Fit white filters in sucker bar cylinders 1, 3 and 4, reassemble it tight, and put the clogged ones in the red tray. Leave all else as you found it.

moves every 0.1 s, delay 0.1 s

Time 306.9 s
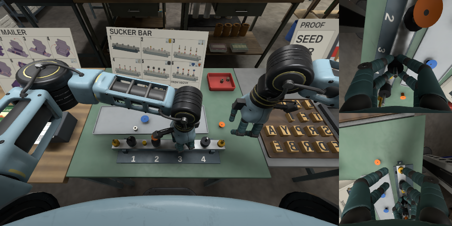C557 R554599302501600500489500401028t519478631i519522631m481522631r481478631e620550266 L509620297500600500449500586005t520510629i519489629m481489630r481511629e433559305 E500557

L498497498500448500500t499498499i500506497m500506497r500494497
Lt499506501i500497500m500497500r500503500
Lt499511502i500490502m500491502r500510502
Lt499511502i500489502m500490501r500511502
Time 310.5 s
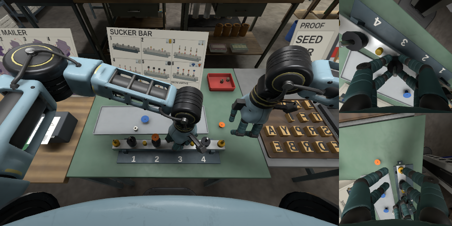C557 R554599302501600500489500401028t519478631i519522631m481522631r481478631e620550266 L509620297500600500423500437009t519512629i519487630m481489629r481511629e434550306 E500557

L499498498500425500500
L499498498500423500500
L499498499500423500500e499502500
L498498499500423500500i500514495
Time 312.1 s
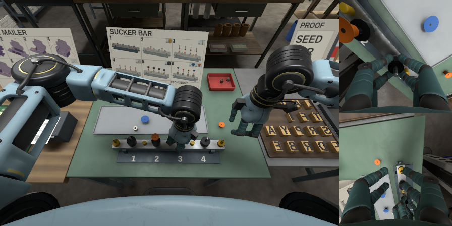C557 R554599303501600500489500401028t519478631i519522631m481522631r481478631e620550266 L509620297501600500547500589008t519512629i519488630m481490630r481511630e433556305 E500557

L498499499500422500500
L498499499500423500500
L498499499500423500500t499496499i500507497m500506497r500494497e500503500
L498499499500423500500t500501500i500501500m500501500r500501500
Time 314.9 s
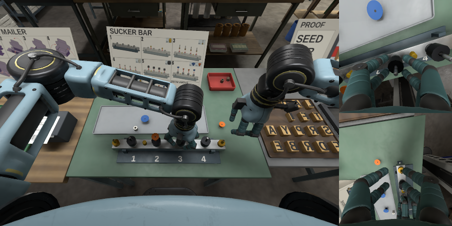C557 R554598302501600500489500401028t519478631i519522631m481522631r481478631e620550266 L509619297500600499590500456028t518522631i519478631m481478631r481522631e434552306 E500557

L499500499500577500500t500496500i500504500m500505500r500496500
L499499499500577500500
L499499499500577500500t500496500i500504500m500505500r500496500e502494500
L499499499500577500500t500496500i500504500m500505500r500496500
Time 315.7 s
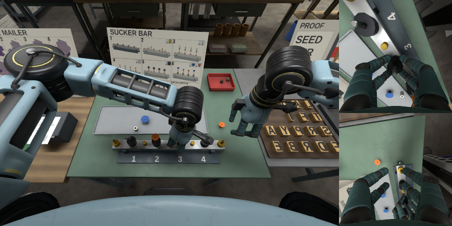C557 R554599302501600500489500401028t519478631i519522631m481522631r481478631e620550266 L509620297499600501437500422015t518515631i519484631m481486631r481515631e435550306 E500557

L499499499500479500500t500493496i500514494m500513494r500488495
L499499498500443500500t500491496i500515493m500514493r500487494
L499499498501428500500t500492497i500513495r500490496
L499498498500424500500t500494498i500512495
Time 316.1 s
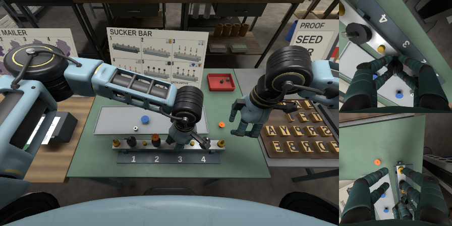C557 R554599302501600500489500401028t519478631i519522631m481522631r481478631e620550266 L509620297499600500436500423010t519513629i519487630m481488630r481511629e435550306 E500557

L499498499500423500500
L498498499500423500500m500512495
L498498499501423500500e498500500
L499498498501423500500
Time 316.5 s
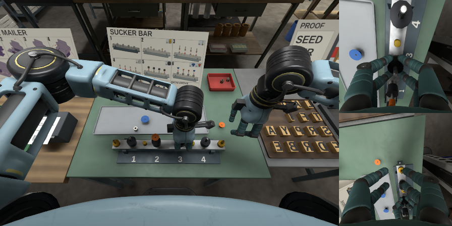C557 R554599302501600500489500401028t519478631i519522631m481522631r481478631e620550266 L509620297499600499530499405009t519512629i519487630m481489629r481511629e434552306 E500557

L499498499501423500500
L499498499501423500500
L498498499501423500500
L499499499501423500500
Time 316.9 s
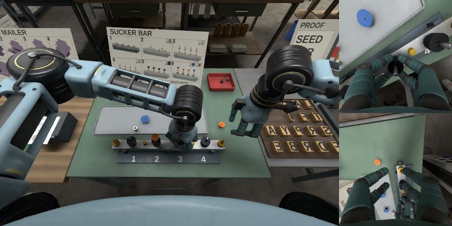C557 R554599302501600500489500401028t519478631i519522631m481522631r481478631e620550266 L509619297500600499593500464008t519512629i519488630m481490629r481511629e434552306 E500557

L499499499500423500500
L498498499500423500500
L498498499500423500500
L498498499501423500500i500510495r500489495
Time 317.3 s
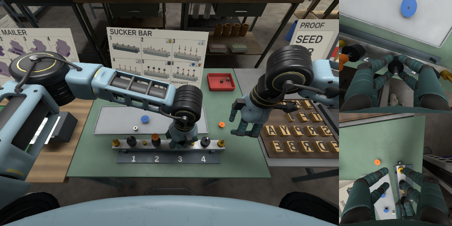C557 R554599302501600500489500401028t519478631i519522631m481522631r481478631e620550266 L509619297500600499591500540008t519512629i519488630m481490629r481511629e433554306 E500557

L498499499501423500500
L498499499500423500500
L498498499500422500500e499502500
L498498499500422500500
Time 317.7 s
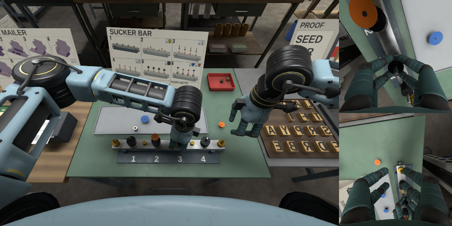C557 R554599302501600500489500401028t519478631i519522631m481522631r481478631e620550266 L509619297501600500526500597008t519512629i519488629m481490629r481511629e433556305 E500557

L498498499500423500500t499495498i500507497m500508497r500492497
L498498499500423500500t500499499i500503499m500503499r500497499
L498499499500427500500t500501500i500499500m500499500r500501500
L498499498500448500500t500503500i500497500m500497500r500503500
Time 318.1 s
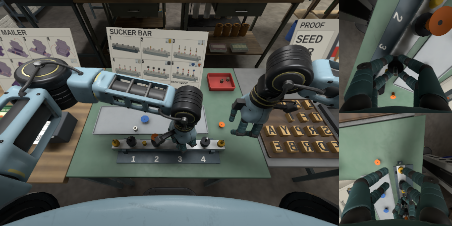C557 R554599302501600500489500401028t519478631i519522631m481522631r481478631e620550266 L509619297500600501440500580009t519512629i519487630m481489630r481511629e433557305 E500557

L498499498500472500500t500505500i500496499m500496499r500505500
Lt500508501i500494500m500492500r500508501
Lt499506501i500493501m500491500r500509501
Lm500492501r500507501
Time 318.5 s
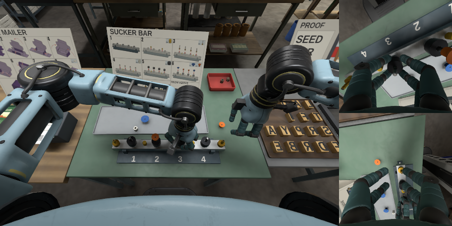C557 R554599302501600500489500401028t519478631i519522631m481522631r481478631e620550266 L509619297500600501411500545021t519519630i519482630m481482630r481517630e433559305 E500557

Li500497501m500496501r500503501
L499500499500513500500t500501501m500500501
L499500499500537500500
L499499499500559500500
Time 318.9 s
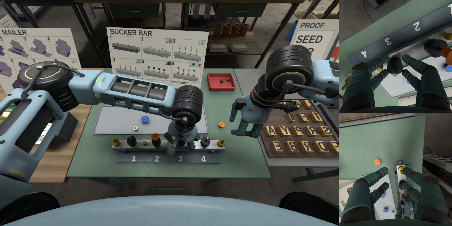C557 R554599302501600500489500401028t519478631i519522631m481522631r481478631e620550266 L509619297500600501412500548027t518521631i519478631m481477631r481522631e433559305 E500557

L499499499500571500500
L499499499500576500500
L499500499500577500500
L499500499500577500500
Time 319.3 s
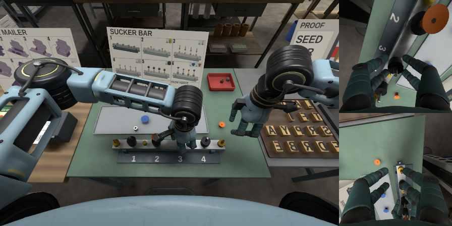C557 R554599302501600500489500401028t519478631i519522631m481522631r481478631e620550266 L509619297500600500467500594027t519522631i519478631m481478631r481522631e433557305 E500557

L499500499500577500500
L499499499500577500500
L499499499500577500500
L499499499500577500500
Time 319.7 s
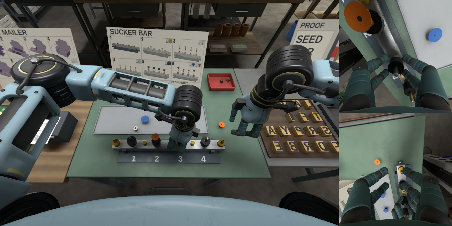C557 R554599302501600500489500401028t519478631i519522631m481522631r481478631e620550266 L509619297501600499563500578027t519522631i519478631m481478631r481522631e433554306 E500557

L499499499500577500500
L499499499500577500500
L499500499500577500500
L499500499500577500500
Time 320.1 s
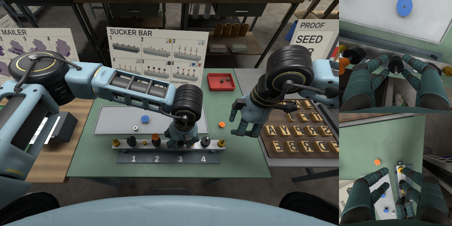C557 R554599302501600500489500401028t519478631i519522631m481522631r481478631e620550266 L509619297500600499600500499027t519522631i519478631m481478631r481522631e434553306 E500557

L499500499500577500500
L499499499500577500500
L499499499500577499500
L499499499500577499500t500495500i500504500m500506500r500495500
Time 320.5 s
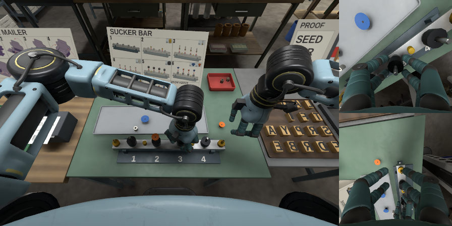C557 R554599302501600500489500401028t519478631i519522631m481522631r481478631e620550266 L509619297499600500570500429027t519522631i519478631m481478631r481522631e434552306 E500557

L499500499500577500500
L499500499500577500500t500495500i500504500r500495500
L499500499500577500500t500495500i500504500m500505500r500495500
L499499499500577500500i500504500r500496500
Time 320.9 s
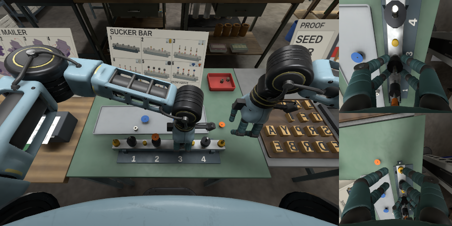C557 R554599302501600500489500401028t519478631i519522631m481522631r481478631e620550266 L509619297500600500488500401020t519517631i519482631m481483631r481518631e434550306 E500557

L499499499500577500500i500504500
L499499499500550500500t500497499i500504499m500505498r500496499
L499500499500502500500t500494497i500509496m500511495r500491496
L499499499500459500500t500492496i500512495m500514494r500488495
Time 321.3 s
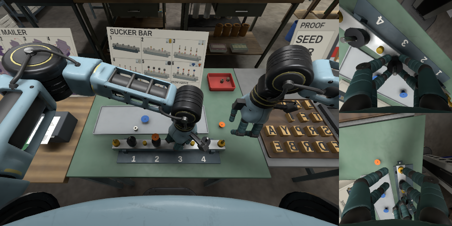C557 R554599302501600500489500401028t519478631i519522631m481522631r481478631e620550266 L509619297500600500418500442014t519514631i519484631m481486631r481514631e434549306 E500557

L499499499500434500500i500510496m500512495r500490496
L499499499500426500500t500493497i500511495m500513494r500490495e501501500
L499499499500423500500i500512495m500513494r500489495
L499498499500423500500t499493497r500488495
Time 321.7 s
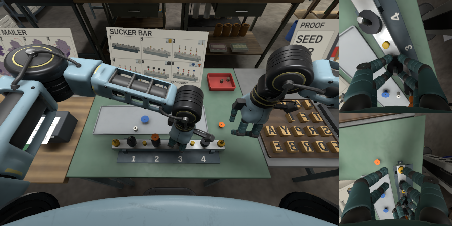C557 R554599302501600500489500401028t519478631i519522631m481522631r481478631e620550266 L509619297499600500474500403008t519511630i519487630m481488630r481511630e434550306 E500557

L498498499500423500500
L498498499501423500500
L498498499501423500500
L498498499501423500500
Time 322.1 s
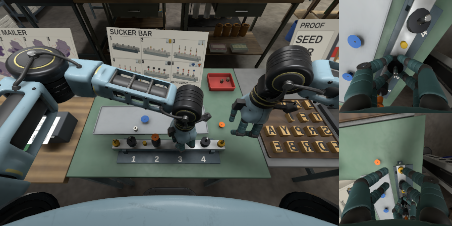C557 R554599302501600500489500401028t519478631i519522631m481522631r481478631e620550266 L509619297499600499550499413008t519511630i519488630m481489630r481511630e434551306 E500557

L498498499501423500500
L498498499500422500500
L498498499500422500500
L498498499501423500500e499501500
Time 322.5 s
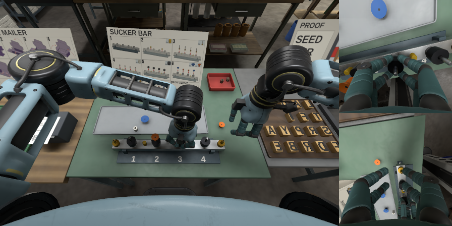C557 R554599302501600500489500401028t519478631i519522631m481522631r481478631e620550266 L509619297500600499599500485008t519512630i519488629m481489630r481511630e433553306 E500557

L498498499501423500500
L498498499501423500500
L498498499500423500500
L498498499500423500500
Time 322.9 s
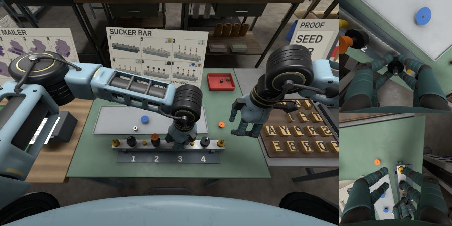C557 R554599302501600500489500401028t519478631i519522631m481522631r481478631e620550266 L509619297501600500565500576008t519512630i519488629m481489630r481511630e433554305 E500557

L498498499500423500500
L498498499500423500500
L498498498500423500500
L498498498500423500500t500496498i500505498m500506497r500494497
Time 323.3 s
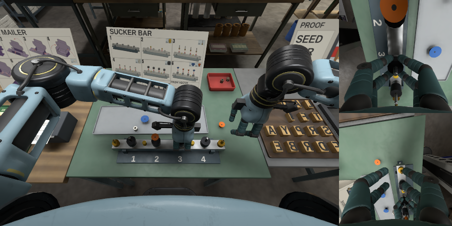C557 R554599302501600500489500401028t519478631i519522631m481522631r481478631e620550266 L509619297501600500492500600008t519511630i519488629m481489630r481511630e433556305 E500557

L498498498500423500500t500501500i500501500m500501500r500501500
L498499498500436500500t500502500i500498500m500498500r500502500
L498499498500460500500t500504500i500496500m500496500r500504500
L498499498500482500500t500507500i500493500m500493500r500508500
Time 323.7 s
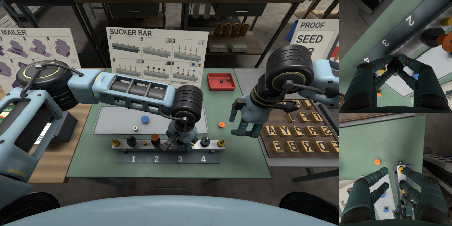C557 R554599302501600500489500401028t519478631i519522631m481522631r481478631e620550266 L509619297500600500419500558011t519513630i519486630m481487630r481512630e433559305 E500557

Lt499508501i500491501m500491500r500509501
Li500492501m500492500r500509501
Li500497501r500504501
L500500500500504500500m500499500r500501500
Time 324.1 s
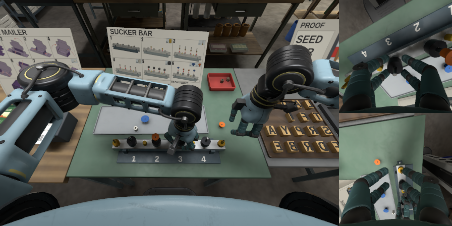C557 R554599302501600500489500401028t519478631i519522631m481522631r481478631e620550266 L509619297500600500411500545026t518521630i519479631m481479631r481521631e433559305 E500557

L499500500500525500500i500501500r500499500
L499499499500549500500e501492501
L499499499500566500500
L499499499500573500500
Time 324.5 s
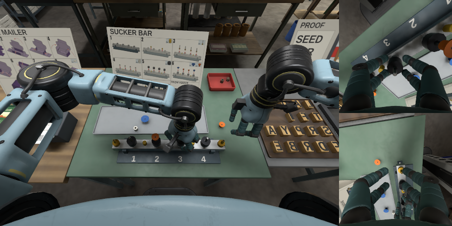C557 R554599302501600500489500401028t519478631i519522631m481522631r481478631e620550266 L509619297500600500430500572028t518522631i519478631m481478630r481522631e433557305 E500557

L499500499500576500500
L499499499500577500500
L499499499500577500500
L499499499500576500500
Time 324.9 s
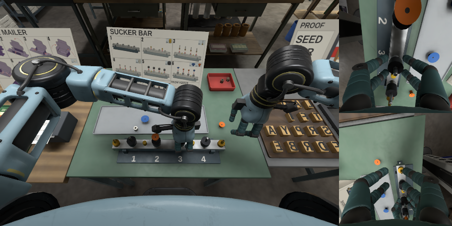C557 R554599302501600500489500401028t519478631i519522631m481522631r481478631e620550266 L509619297500600500500500600028t518522631i519478631m481478630r481522631e433556305 E500557

L499500499500576500500
L499500499500576500500
L499500499500577500500
L499499499500577500500
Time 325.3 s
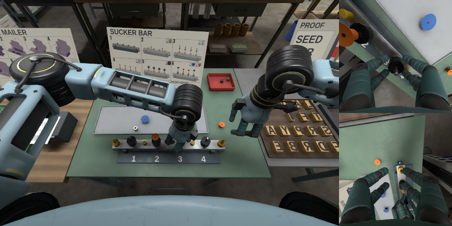C557 R554599302501600500489500401028t519478631i519522631m481522631r481478631e620550266 L509619297500600499577500563028t518522631i519478631m481478630r481522631e433554306 E500557

L499499499500577500500
L499499499500576500500
L499500499500576500500
L499500499500576500500
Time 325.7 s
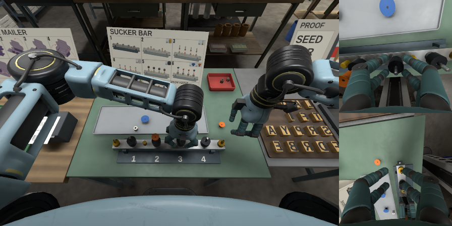C557 R554599302501600500489500401028t519478631i519522631m481522631r481478631e620550266 L509619297499600499598500479028t518522631i519478631m481478630r481522631e434552306 E500557

L499500499500576500500
L499499499499577500500
L499499499499577500500
L499499499499577500500
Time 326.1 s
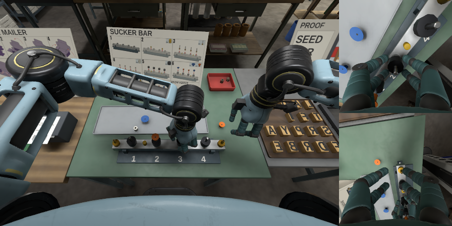C557 R554599302501600500489500401028t519478631i519522631m481522631r481478631e620550266 L509619297499600500535500406028t518522631i519478631m481478630r481522631e435551306 E500557

L499499499500576500500
L499500499500576500500
L499500499500576500500
L499500499499577500500t500496500i500505500m500504500r500495500
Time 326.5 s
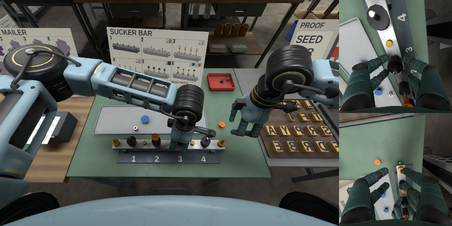C557 R554599302501600500489500401028t519478631i519522631m481522631r481478631e620550266 L509619297499600500459500409028t518522631i519478631m481478630r481522631e435550306 E500557

L499499499499577500500m500509500
L499499499500572500500t500496500m500506500
L499499499500551500500t500496500i500505500r500495500
L499500499500528500500t500496500i500505500m500499500r500496500
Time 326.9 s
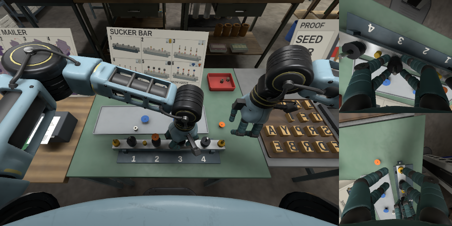C557 R554599302501600500489500401028t519478631i519522631m481522631r481478631e620550266 L509619297500600500403500474020t518518631i519482631m481484631r481517631e434549306 E500557

Lt500496500
Lt500499499i500504498m500504499r500496498
Lt500496498i500509496m500511497r500491496
Lt500493496i500515493m500516494r500485493
